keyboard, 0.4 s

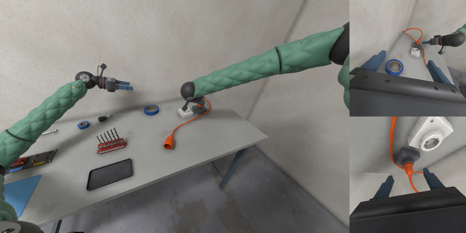R 148 403 668, 36 69 62, -87 1 49, 79. L -276 289 670, 86 31 40, 45 -14 -88, 110. Camera 526, 0 62 79, 100 0 0

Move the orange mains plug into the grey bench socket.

R> a6 r7 s11
